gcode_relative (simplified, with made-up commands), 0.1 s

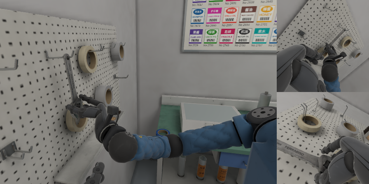R 637 -129 556, 98 4 20, 5 -100 -5, 23, tips 17 29 124, 29 101 125, 6 36 73, -18 103 121. L 389 104 542, -18 -98 -12, -98 18 -3, 96, tips 17 13 122, 29 -106 124, 6 -107 125, -18 -107 121. Camera 334 275 762, 22 -92 -33, -97 -23 -1

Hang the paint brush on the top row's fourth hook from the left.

T1 G91 G1 X0.0 Y0.0 Z0.0 A0.0 B0.0 C0.0 S23.0
